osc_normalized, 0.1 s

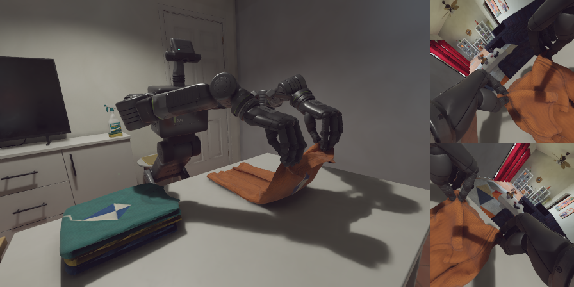R 770 -88 149, 24 8 -97, 93 27 25, 0, tips 18 46 122, 22 61 127, 3 57 125, -13 50 122, -28 51 109. L 770 70 150, 23 -9 -97, -93 26 -25, 0, tips 16 -39 124, 22 -52 126, 9 -53 127, -13 -47 122, -28 -49 109. Base. Camera 1021 -463 293, -80 55 -22, 58 81 -7

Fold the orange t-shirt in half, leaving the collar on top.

[-0.036, 0.001, 0.022, -0.001, 0.017, 0.000, 1.00, 0.000, 0.000, 0.000, 0.000, 0.000, 0.000, 0.000, 0.000, 0.000, 0.000, 0.000, 0.000, 0.000, 0.000, 0.000, -0.035, 0.004, 0.023, 0.007, 0.014, -0.006, 1.00, 0.000, 0.000, 0.000, 0.000, 0.000, 0.000, 0.000, 0.000, 0.000, 0.000, 0.000, 0.000, 0.000, 0.000, 0.000, 0.000, 0.000, 0.000]
